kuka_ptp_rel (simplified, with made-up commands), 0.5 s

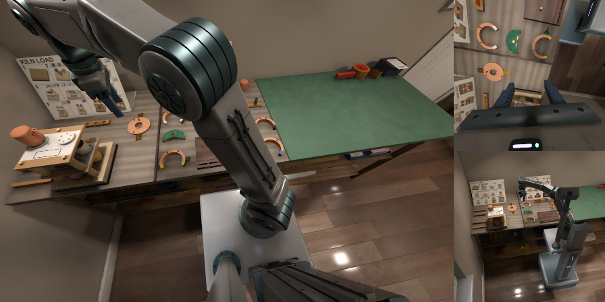R joints -52 25 -3 70 2 84 124, 416 419 1155, 0 1 -100, -97 -26 0, 63. Torso joints 497. Base. Camera -10 139 1493, 51 -9 -86, -17 -99 0

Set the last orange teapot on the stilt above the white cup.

PTP_REL {A1 9.75, A2 -2.28, A3 -0.94, A4 5.41, A5 -3.85, A6 -2.42, A7 -23.24}
GRIP(77.8)
